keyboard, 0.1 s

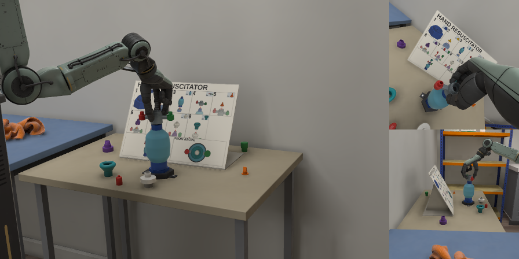R -142 358 1581, 0 100 -1, 44 1 90, 31, tips 20 31 148, 31 81 149, 7 83 149, -13 50 68. Base. Camera 1328, -1 25 97, 100 4 0

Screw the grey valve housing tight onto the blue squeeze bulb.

> e6 x15
